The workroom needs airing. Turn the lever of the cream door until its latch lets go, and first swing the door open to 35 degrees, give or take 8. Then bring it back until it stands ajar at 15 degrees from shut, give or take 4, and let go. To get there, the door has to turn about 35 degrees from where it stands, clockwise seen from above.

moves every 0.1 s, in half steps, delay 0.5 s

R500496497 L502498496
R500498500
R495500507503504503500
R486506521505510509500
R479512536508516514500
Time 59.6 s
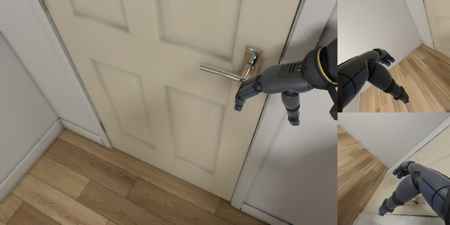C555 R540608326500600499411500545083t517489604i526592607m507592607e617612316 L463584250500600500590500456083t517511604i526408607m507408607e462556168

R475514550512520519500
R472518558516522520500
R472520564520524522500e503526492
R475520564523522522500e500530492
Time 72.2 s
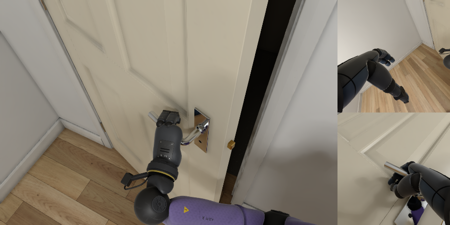C555 R496638342523556580510417555000t516537603i526552607m507552607e553665286 L463584250501600500590500456083t517511604i526408607m507408607e462556168

R501496499
hold
Rt500498500
Ri500500499m500500499
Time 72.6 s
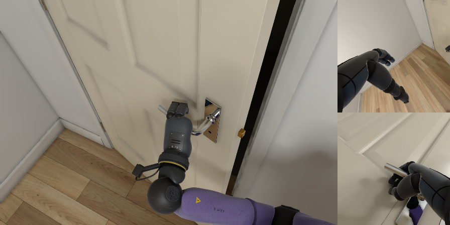C555 R498638345521554581511416553016t516527605i526559607m507559607e556665287 L463584250501600500590500456083t517511604i526408607m507408607e462556168

R502492496t500497500i500503500m500503500
R500484494i500503500m500503500
R498476486
R495470477
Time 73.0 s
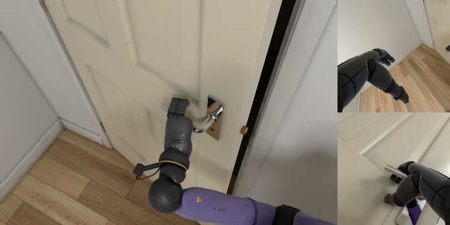C555 R498638345521554582511416553047t517509606i526571607m507571607e556665287 L463584250500600500590500456083t517511604i526408607m507408607e462556168

R490462460
R486456440
R482450424e450496467
R478444417
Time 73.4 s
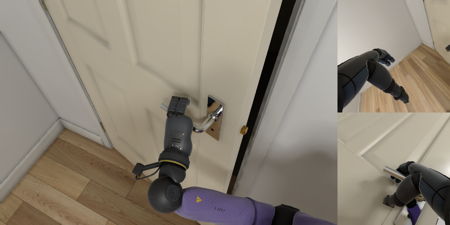C555 R498635343521554582511416553052t516507606i526574607m507574607e555664287 L463584250500600500590500456083t517511604i526408607m507408607e462556168

R479446418e441490456
R482450427e446488460
R491466451
R498486480
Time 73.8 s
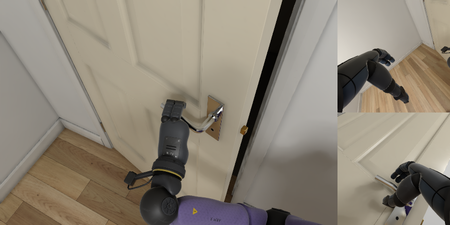C555 R494625330521554582511416553052t516507606i526574607m507574607e548664283 L463584250500600500590500456083t517511604i526408607m507408607e462556168

hold
hold
hold
R501496499
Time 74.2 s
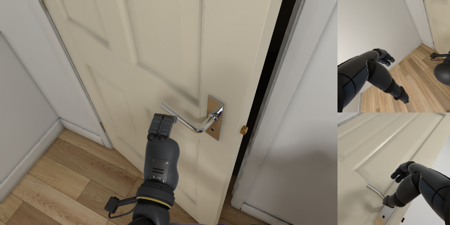C555 R491617317521554582511416553052t516507606i526574607m507574607e538662275 L463584249500600500590500456083t517511604i526408607m507408607e462555168

hold
hold
hold
hold
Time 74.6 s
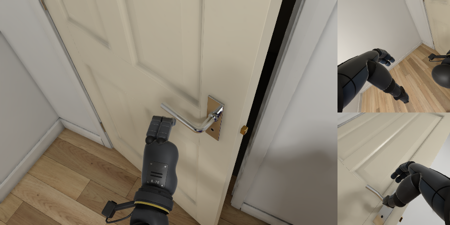C555 R491617318521554582511416553052t516507606i526574607m507574607e538662275 L463584250500600500590500456083t517511604i526408607m507408607e462556168

hold
hold
hold
hold
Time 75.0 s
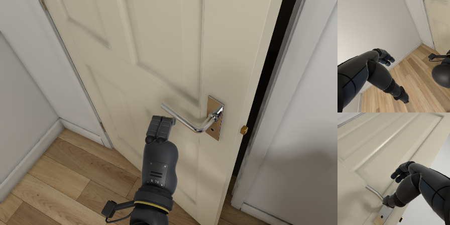C555 R491617318521554582511416553052t516507606i526574607m507574607e537662275 L463584250500600500590500456083t517511604i526408607m507408607e462556168

hold
hold
hold
hold
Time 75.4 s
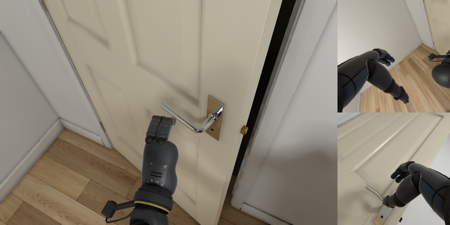C555 R491617318521554582511416553052t516507606i526574607m507574607e537662275 L463584250500600500590500456083t517511604i526408607m507408607e462556168

done
